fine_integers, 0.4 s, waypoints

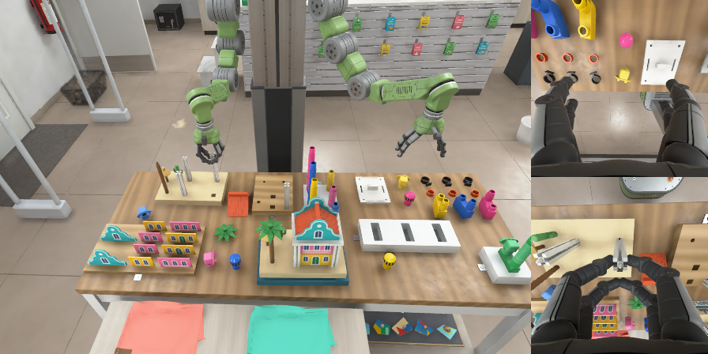R 470 -239 161, 1 0 -100, -1 100 0, 12, tips 19 -12 146, 18 15 146, -18 5 143, -18 -5 143. L 464 538 202, 0 0 -100, 0 -100 0, 126, tips 18 74 147, 18 -74 147, -18 -74 147, -18 74 147. Base. Camera 1461 71 986, -73 -8 -68, -6 100 -4
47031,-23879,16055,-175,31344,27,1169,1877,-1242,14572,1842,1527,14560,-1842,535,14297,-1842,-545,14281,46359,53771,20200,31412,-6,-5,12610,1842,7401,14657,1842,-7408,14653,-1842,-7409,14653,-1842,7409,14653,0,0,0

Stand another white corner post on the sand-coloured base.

47104,-23846,14197,-161,31340,21,12,1874,302,13876,1842,-754,13470,-1842,-880,13595,-1842,887,13594,46384,53778,20190,31418,-6,-8,12610,1842,7402,14656,1842,-7410,14652,-1842,-7410,14652,-1842,7410,14652,0,-10,1
